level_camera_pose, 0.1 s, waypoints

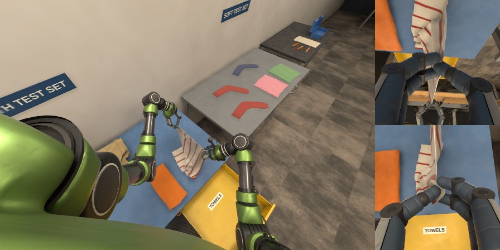R 102 733 329, -39 83 40, 72 0 69, 0, tips 0 -4 141, 12 8 145, -12 4 143. L -68 733 506, 31 90 -32, 72 0 70, 0, tips 0 3 142, 12 -4 144, -12 -4 144. Base. Head 20 55. Camera 1823, 0 82 57, 100 0 0
R525683332461583540572500569000t500500500i500500500m500500500 L483683377531590468572500570000t500500500i500500500m500500500 B500500500 E500500

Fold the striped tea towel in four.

R529688336460582541572500570000t500520487i500481490m500484491 L487688380529591470572500570000t500480487i500517491m500516491 E498501
